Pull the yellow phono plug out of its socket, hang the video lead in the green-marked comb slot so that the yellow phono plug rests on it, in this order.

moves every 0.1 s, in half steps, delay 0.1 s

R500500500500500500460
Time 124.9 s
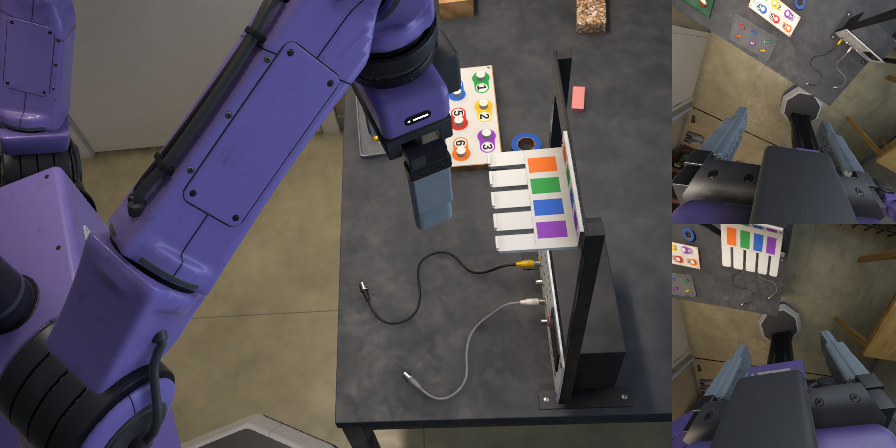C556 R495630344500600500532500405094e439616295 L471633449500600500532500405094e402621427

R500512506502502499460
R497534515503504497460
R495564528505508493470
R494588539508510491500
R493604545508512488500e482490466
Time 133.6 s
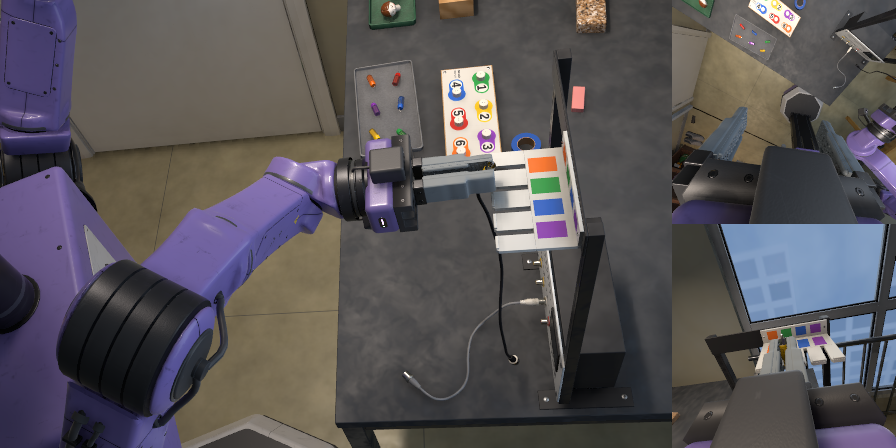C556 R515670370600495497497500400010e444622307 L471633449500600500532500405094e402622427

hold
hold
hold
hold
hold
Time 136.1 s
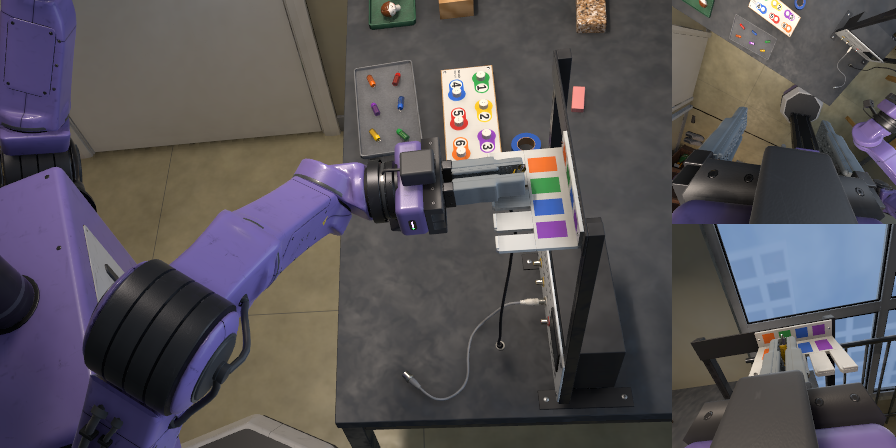C556 R523673370600495496496500400010e448624308 L471633449500600500532500405094e402622427

R500500500
hold
hold
hold
hold
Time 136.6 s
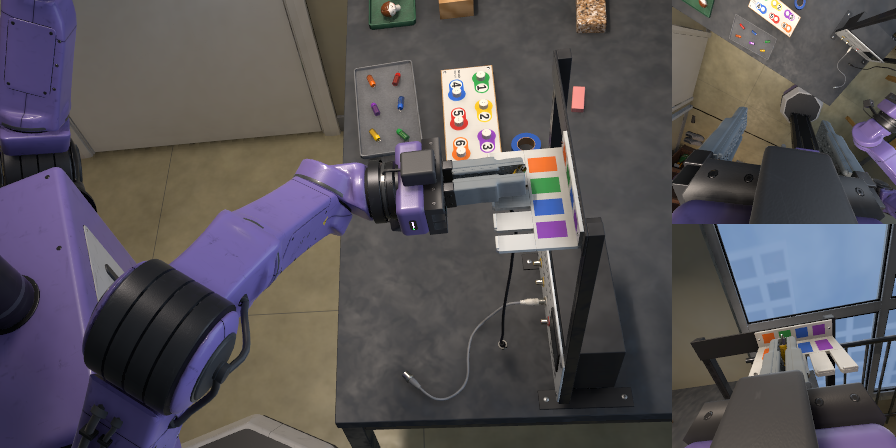C556 R523673370600495496496500400010e448624309 L471633449500600500532500405094e402622427

hold
hold
hold
R499500498500500500533
hold
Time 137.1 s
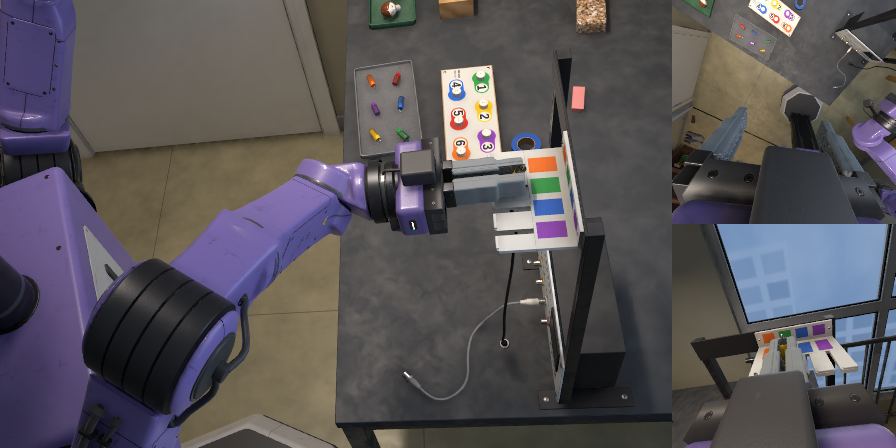C556 R523673370600495496496500400021e448624309 L471633449500600500532500405094e402622427

hold
hold
R498500501
R483496501
R463492502
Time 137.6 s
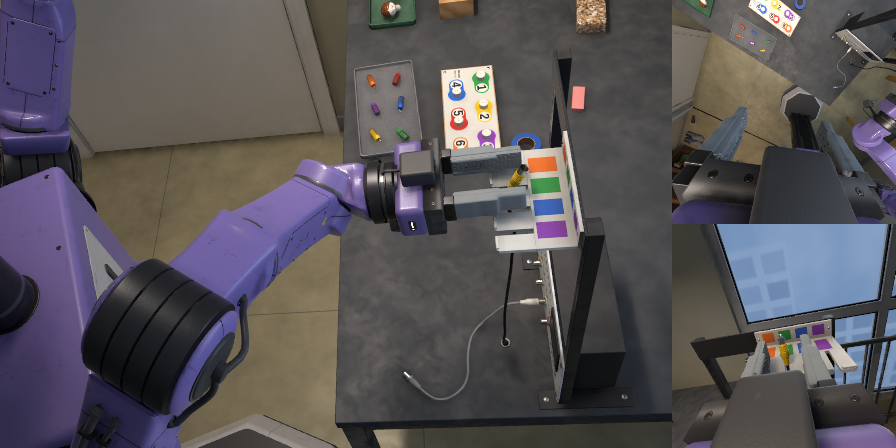C556 R523673370600495496496500400043e448624309 L471633449500600500532500405094e402622427

R440488503
R423484502499502498500e459480503
R413482502e460482499
R414482504e478486492
R427486504e484490493
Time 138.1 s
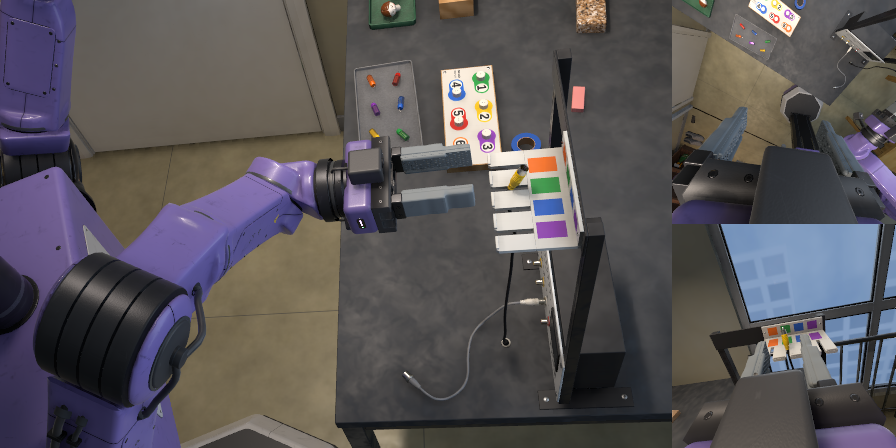C556 R507670371600495496496499400043e440620309 L470633449500600500532500405094e402622427

R443488501e483490496
R466492500
hold
R496500501
hold
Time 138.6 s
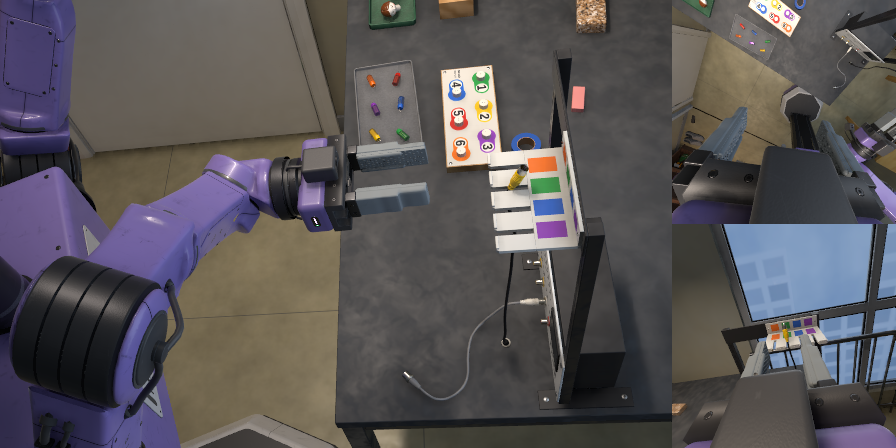C556 R498668371600495495495499400043e437618308 L470633449500600500532500405094e402621427

hold
hold
hold
hold
hold
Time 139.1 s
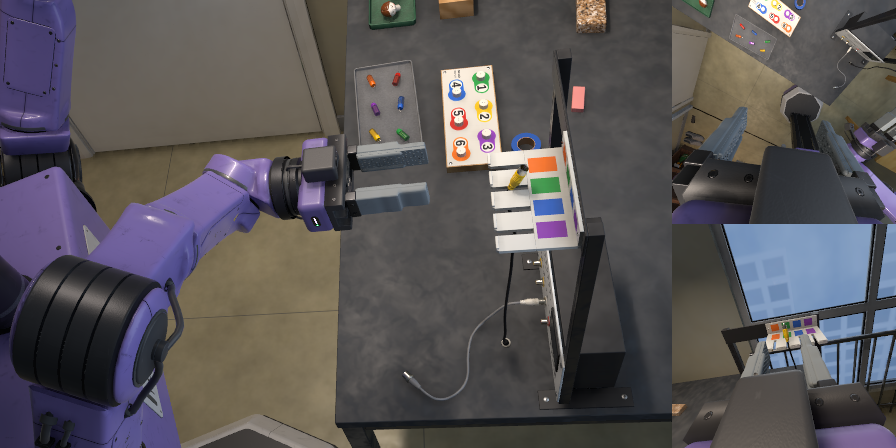C556 R498668371600495495495499400043e437618308 L471633449500600500532500405094e402621427

hold
hold
hold
hold
hold
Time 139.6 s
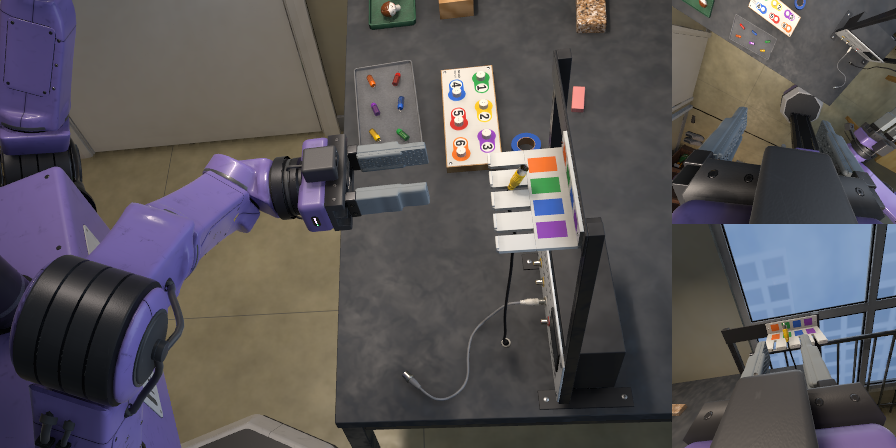C556 R498668371600495495495499400043e437618308 L471633449500600500532500405094e402621427

done
